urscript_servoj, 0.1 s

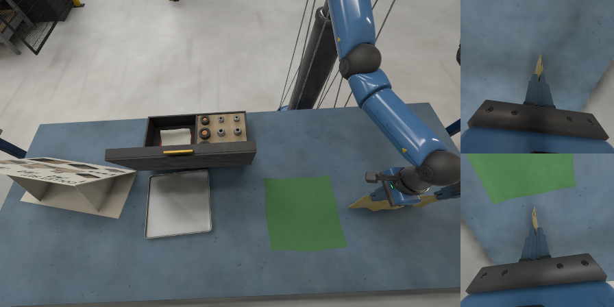R joints -12 48 46 0 -94 -75, 681 -93 141, -1 0 -100, -100 7 1, 2. L joints -10 51 39 0 -91 -83, 694 102 141, 0 0 -100, 100 -6 0, 2. Torso joints 780. Base. Camera 822 -533 788, -46 0 -89, 8 100 -4
servoj([-0.2008, 0.8390, 0.8002, 0.0026, -1.6447, -1.3036]) # right
rq_move(249) # right
servoj([-0.1832, 0.8974, 0.6892, -0.0003, -1.5908, -1.4460]) # left
rq_move(249) # left
set_torso([0.780])
set_base([0.000, 0.000, 0.0000])

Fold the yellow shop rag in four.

servoj([-0.2009, 0.8407, 0.7694, 0.0022, -1.6162, -1.3035]) # right
rq_move(253) # right
servoj([-0.1837, 0.9038, 0.6489, -0.0011, -1.5583, -1.4454]) # left
rq_move(250) # left
set_torso([0.803])
set_base([0.000, 0.000, 0.0001])
